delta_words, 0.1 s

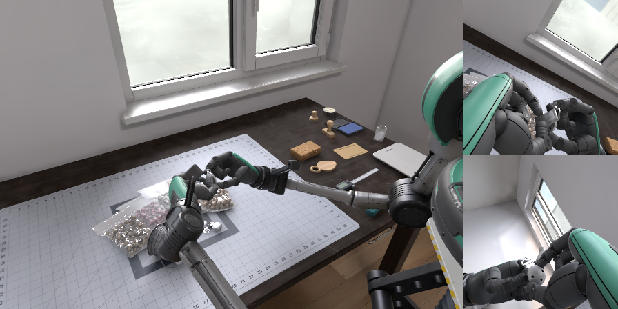R -48 443 554, -63 -7 -78, -56 -65 51, 12, tips 15 29 124, 15 67 125, 6 45 62, -10 43 56, -22 42 50. L -61 442 542, 55 37 75, 80 1 -60, 2, tips 17 -34 106, 18 -58 108, 6 -44 69, -10 -41 61, -22 -40 55. Camera 679, -1 56 83, 100 1 0

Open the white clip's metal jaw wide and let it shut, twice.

R right 1 away 2 tipaway 0 close 12t501515496i502484495m500500500r500499500l500500501 L left 2 up 1 near 2 tipnear 3 tipleft 3 close 1t500497499i501504497m500500500r500500501l500500500
